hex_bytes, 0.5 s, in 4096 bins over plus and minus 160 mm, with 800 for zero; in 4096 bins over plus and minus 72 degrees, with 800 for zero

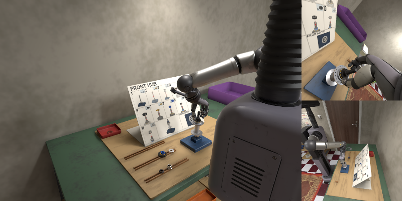R 216 392 782, 1 100 0, 87 0 49, 34, tips 12 17 105, 20 63 106, 6 62 105, -8 34 55. Base. Camera 549, 0 37 93, 100 1 0

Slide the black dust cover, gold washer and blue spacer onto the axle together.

80F6C85AE804808416756800800800800800800800800800800800800800800800
